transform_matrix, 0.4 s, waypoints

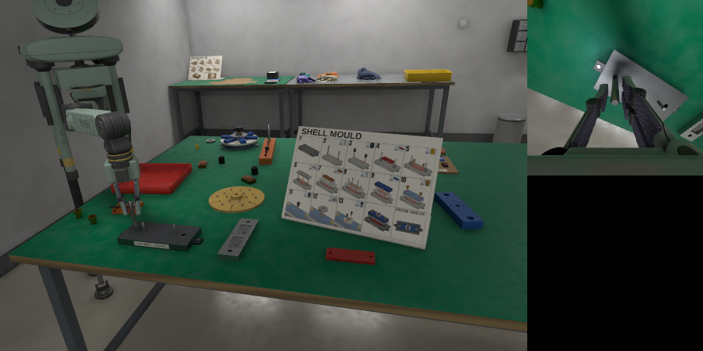R 930 -68 99, 0 0 -100, 32 95 0, 22. Base. Camera 1901 -256 552, -76 52 -38, 58 82 -5
matrix: -0.946 0.325 0.000 0.930 0.325 0.946 0.001 -0.068 0.000 0.001 -1.000 0.099; gripper: 0.022
base: 0.000 0.000 0.000

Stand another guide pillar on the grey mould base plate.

matrix: -0.938 0.347 0.000 0.929 0.347 0.938 0.001 -0.065 0.000 0.001 -1.000 0.131
